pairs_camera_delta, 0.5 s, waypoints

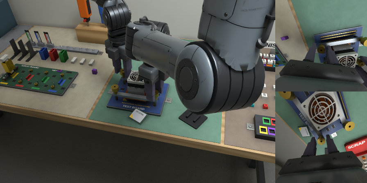R 54 4 792, 6 74 67, 60 -56 57, 35. L -52 -73 887, 6 74 67, 80 37 -48, 35. Base. Camera 608, -6 -74 -67

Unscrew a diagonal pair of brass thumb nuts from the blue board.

R: position x=+0 y=-1 z=+1 rotation rx=-0.1 ry=-0.3 rz=-0.5 grip=-35 | L: position x=+0 y=-1 z=+0 rotation rx=-0.1 ry=-0.2 rz=-0.2 grip=-35
